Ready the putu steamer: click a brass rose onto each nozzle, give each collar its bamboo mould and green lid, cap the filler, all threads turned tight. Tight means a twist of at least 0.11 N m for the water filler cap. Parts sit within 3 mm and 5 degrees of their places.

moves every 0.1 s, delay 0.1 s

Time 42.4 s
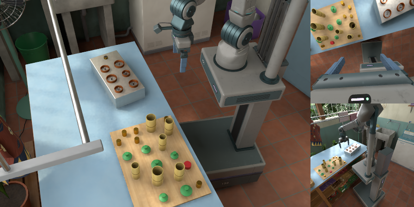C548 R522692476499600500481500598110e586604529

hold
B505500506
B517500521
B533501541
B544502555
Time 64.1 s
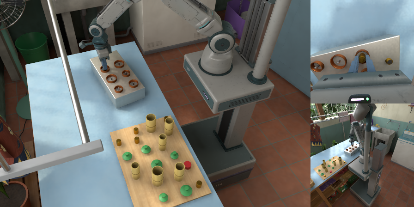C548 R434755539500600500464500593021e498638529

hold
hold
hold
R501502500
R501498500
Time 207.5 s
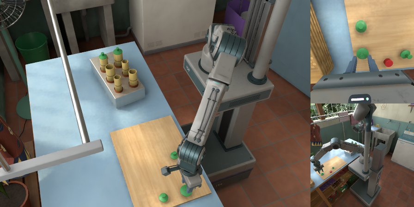C548 R530764379500600500464500593032e560653443

R500515502
R500517502
R500513501
R500507500
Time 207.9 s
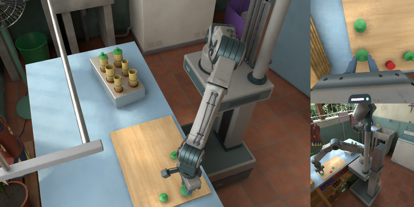C548 R530769379500600500464500593032e559656442

hold
hold
R500499500500500500468
hold
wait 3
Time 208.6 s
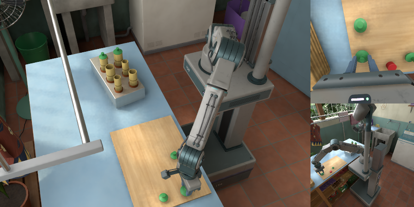C548 R530770379500600500464500593032e559657441

hold
hold
hold
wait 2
R496490507
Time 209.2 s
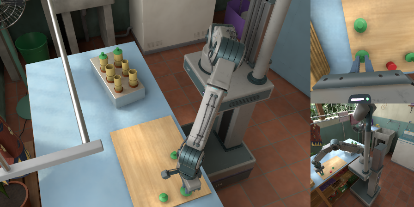C548 R530770379500600500464500593014e559657441

R491479515
R482470529
R475470542
R470473550
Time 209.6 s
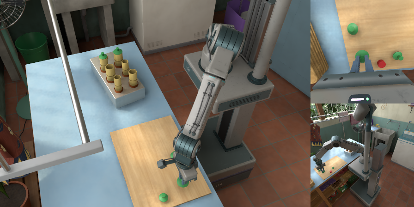C548 R525761387500600500464500593014e558649446

R468476554
R468479555
R467480555
R467482555e487476530
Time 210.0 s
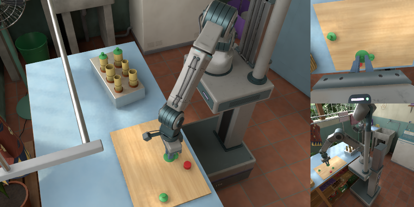C548 R512752409500600500464500593014e551635458

R467483555e488479530
R467484555500500500500e487481530
R466484556
R466484556
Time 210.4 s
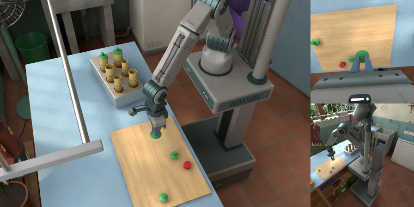C548 R498745432500600499464501593014e545626471

R467485555
R467485555
R467485556
R467485556
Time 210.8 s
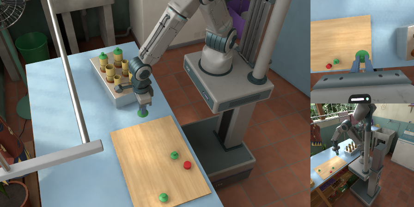C548 R484739454500600500464500593014e540620484

R466485556
R466485555
R466486555500500500500
R466486555
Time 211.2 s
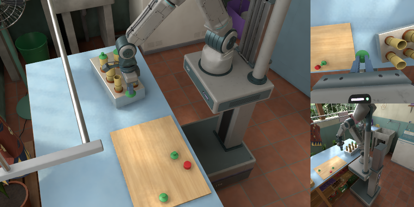C548 R470733477500600500464500593014e535617495

R466487556e486502517
R466489556
R467491556
R467494555
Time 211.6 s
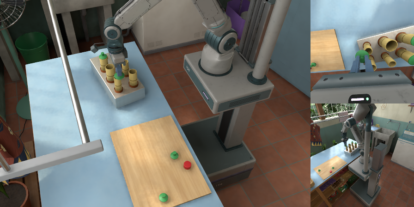C548 R456728500500600500464500593014e528618502

R469498551
R477504539
R485509525
R493508512
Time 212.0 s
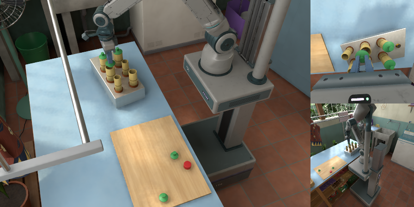C548 R445728519501600500464500593014e519621509

hold
hold
hold
hold
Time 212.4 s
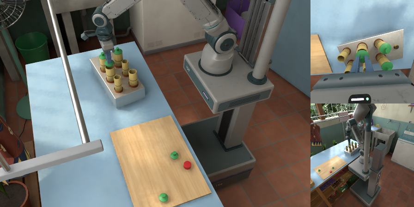C548 R444729521500600500464500593014e517623510

R500505499
R500510499
R500512499
R500509500
R500507500
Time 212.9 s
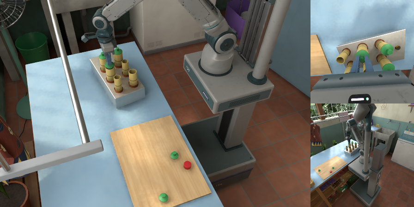C548 R444732520500600500464500593014e515624510

R500505500499500500514
R500503500
hold
R500500500
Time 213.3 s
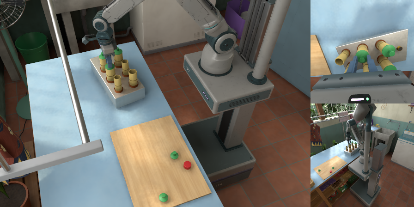C548 R444735520500600500464501593028e514625510

hold
hold
R501488499
R503477495500500500504
R513477482
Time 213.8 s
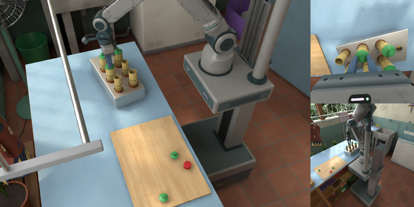C548 R444733520500600500464501593028e515624510

R524488467
R533501455501500500500
R536510451e523491480
R538515450e521494479
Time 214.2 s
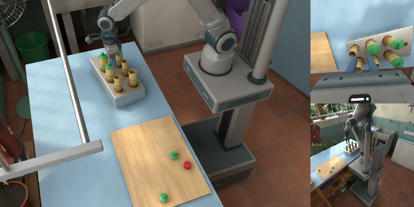C548 R453728509500600500464500593032e524619507

R538516449
R538516448
R538515449
R538515450
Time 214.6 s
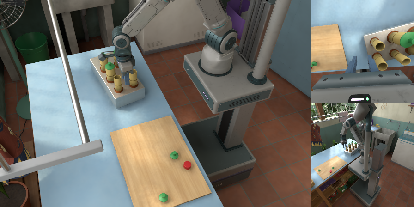C548 R468734488500600500464500593032e532617499

R538515449
R537516449
R537516449
R537516449500500500500
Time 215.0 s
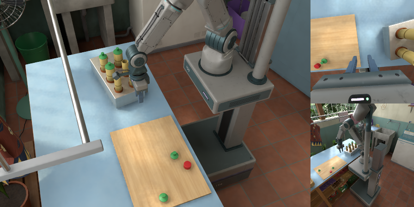C548 R484741467500600500464500593032e538617490

R538515449
R538515449
R538516449
R537516450e518514468
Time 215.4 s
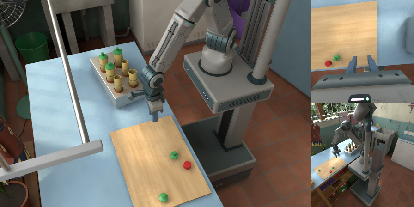C548 R499747446500600500464500593032e544621479

R536517450
R534520453
R530524459
R520526474
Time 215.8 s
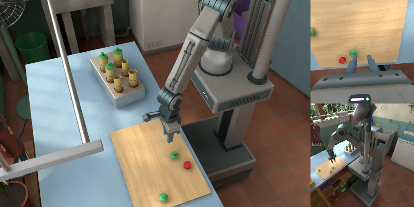C548 R514754426500600500464500593032e551627466

R510525488
R502516498
hold
hold
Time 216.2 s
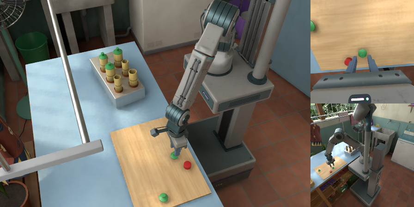C548 R520764418500600500464500593032e552634459

hold
R499507500
R500515500
R500517500
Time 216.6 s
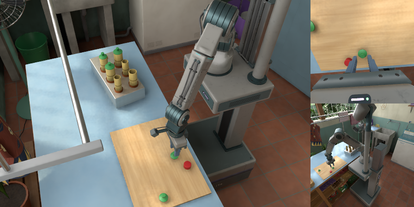C548 R520764418500600499464500593032e552635458

R500512501
R500506501
hold
hold
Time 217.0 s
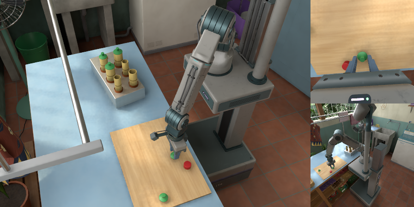C548 R520770418500600500464500593032e550638456

R500500500500500500468
hold
hold
hold
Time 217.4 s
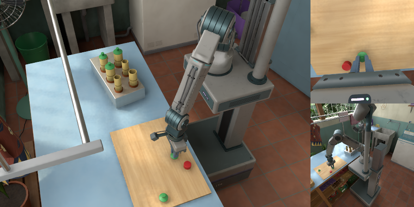C548 R520770418500600500464500593014e550638456

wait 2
R496488507
R492477515
R484468530
R478466544
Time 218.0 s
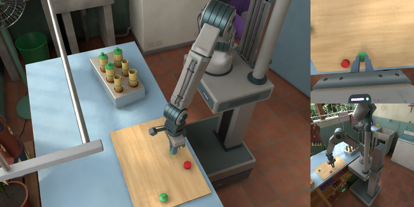C548 R518764422500600499464501593014e550634459

R473467552
R472470555
R471473556
R471475557
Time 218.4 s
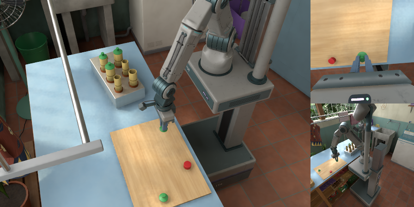C548 R507751443500600499464501593014e546623475

R471476558
R471477558
R470478557e498488531
R470479558
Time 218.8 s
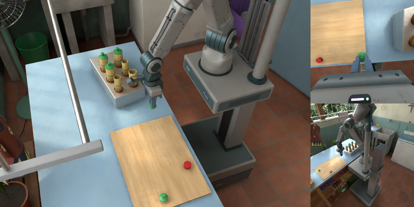C548 R495741467500600499464501593014e543615491

R470479557
R469479558
R469480558
R469482559
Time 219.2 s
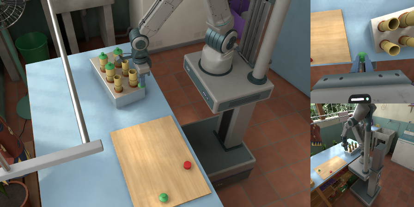C548 R482733491500600500464500593014e542612503

R470484559500500500500
R469486559
R470490558
R472496554
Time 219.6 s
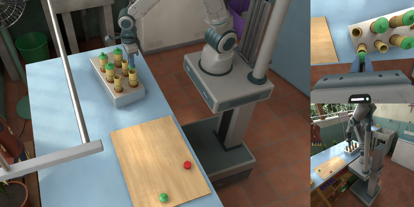C548 R469726515500600500464501593014e537611511

R479506541
R486513526e480510502
R494511512e488507498
hold
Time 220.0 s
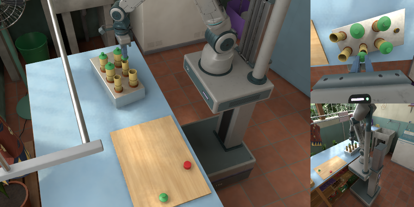C548 R462729530501600500464500593014e529615515

hold
hold
hold
hold
R500505499
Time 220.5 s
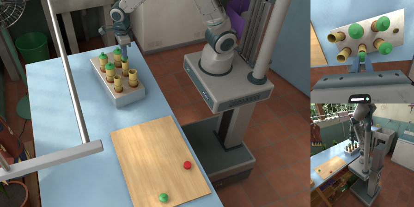C548 R462729531500600500464500593014e528616514

R500511499
R500513500
R500510500
R500507500
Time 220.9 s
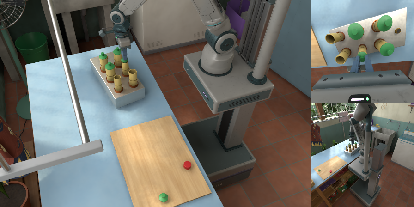C548 R462733530500600500464500593014e526617514

R500505500500500500514
R500503500
hold
hold
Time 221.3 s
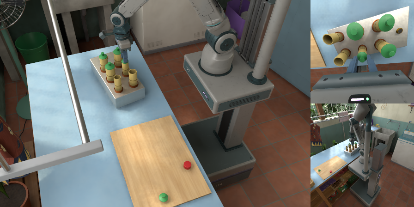C548 R461735530500600500464500593028e524618513

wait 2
R500486499
R501473496500500500504
R506469481
R511478463
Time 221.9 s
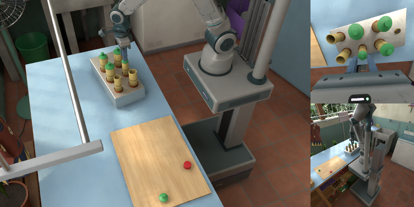C548 R461730530500600500464500593032e528616514

R515494446
R518507438
R519514435
R519515435
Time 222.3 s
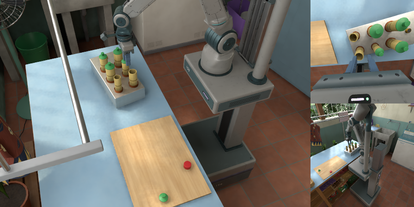C548 R467726511500600500464500593032e536613509

R519515435
R519515435
R519516435
R518516435e503510467
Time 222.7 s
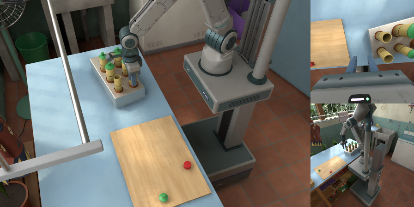C548 R475732484500600500464500593032e538614500

R519515435
R519515435
R519515435
R518515435500500500500
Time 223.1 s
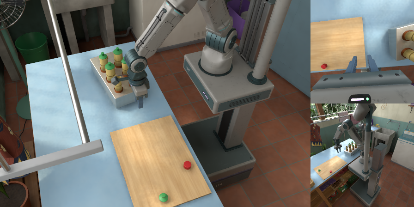C548 R483738457500600500464500593032e539619486

R519515435
R519516436
R518516436
R518515435
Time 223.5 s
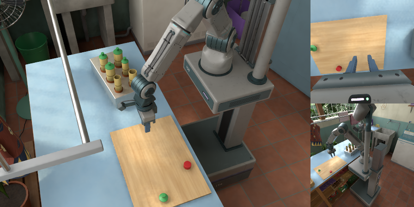C548 R491745430500600500465500593032e541627471

R518515435
R519515435e510534464
R519516435
R519516435
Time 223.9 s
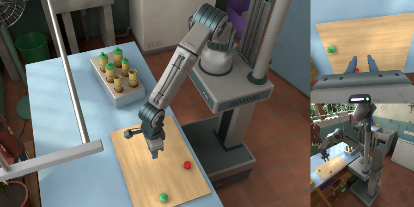C548 R498751403500600500464500593032e544640457

R517517438
R515518444
R511520460
R506521476
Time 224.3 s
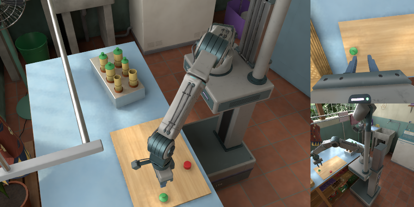C548 R506758378500600500464500593032e547658444

R501514491
hold
hold
R500499501
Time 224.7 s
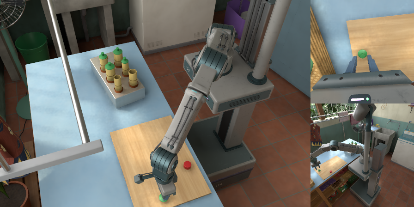C548 R508764372500600500464500593032e546666440

R500501500
R500507500
R501514501
R500516501
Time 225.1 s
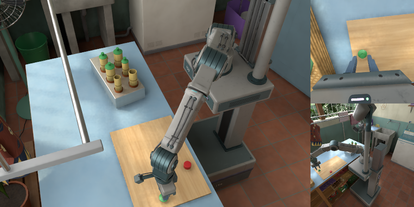C548 R508764372500600500464500593032e546666440

R500512500
R500507500
hold
hold
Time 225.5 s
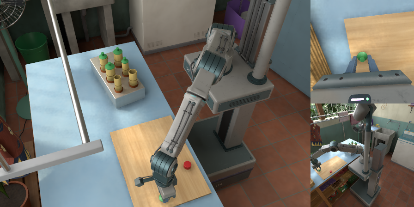C548 R508770372500600500464500593032e546669439

R500499500500500500468
hold
hold
hold
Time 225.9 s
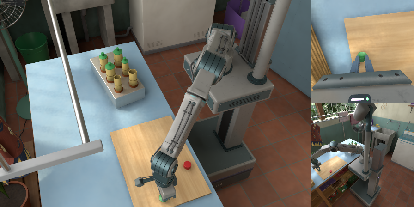C548 R508770372500600500464500593015e546669439

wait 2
R496490509
R492481519
R486473535
R482474547
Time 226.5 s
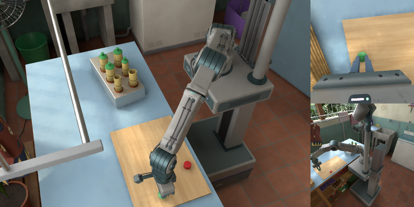C548 R506766375500600500464500593014e546664441

R478474556
R476476559e493459529
R476478560e493463529
R477480559
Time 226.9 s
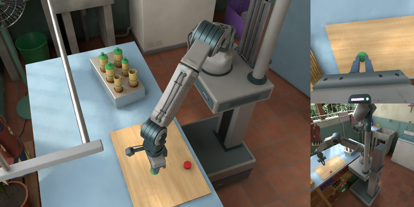C548 R498756396500600499464501593014e543646452

R476481560
R475481560
R476481560
R476482560
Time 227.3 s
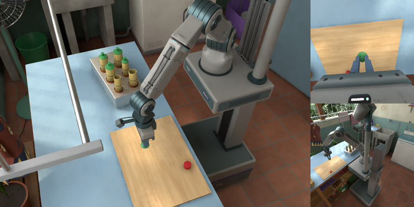C548 R488748421500600500464500593014e539633465

R476482560
R475482560
R476483560
R476483560500500500500
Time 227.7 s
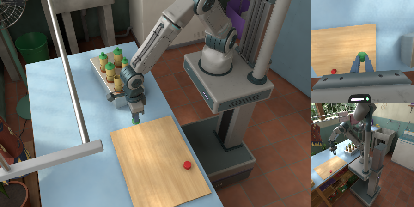C548 R478741445500600500464500593014e535625479

R476483560
R475483560e495491526
R475485560
R476486560
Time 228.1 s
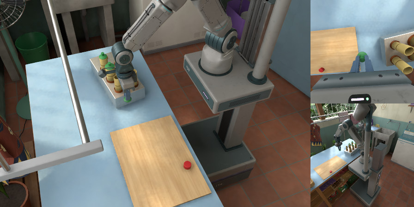C548 R468734470500600500464500593014e532619492

R476488559
R477490555
R482496543500500500500
R488501530
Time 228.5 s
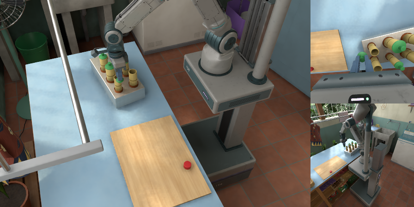C548 R458729494500600500464500593014e528618501

R494503516
hold
hold
hold
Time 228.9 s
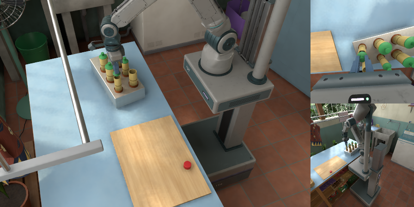C548 R455729502500600500464500593014e525619504

hold
R500506500
R500511500
R500512500
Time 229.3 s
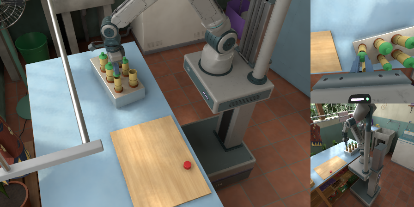C548 R455731502500600500464500593014e525619504

R500509500
R501507499
R501506499500500500514
R500503500
